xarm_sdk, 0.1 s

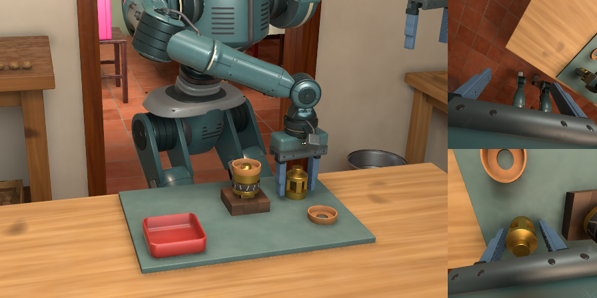R 482 -124 34, 1 0 -100, -21 -98 0, 62. L 511 211 312, 0 0 -100, 0 -100 0, 110. Base. Camera 1346 -964 605, -74 56 -38, 59 81 3
right.set_servo_cartesian([481.9, -123.9, 33.6, 179.9, -0.4, -12.4])
right.set_gripper_position(482)
left.set_servo_cartesian([511.4, 210.6, 311.7, -180.0, -0.1, 0.1])
left.set_gripper_position(850)
base.move(0.0, 0.0, 0.0)

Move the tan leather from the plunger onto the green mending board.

right.set_servo_cartesian([481.0, -124.1, 38.5, 179.9, -0.4, -12.4])
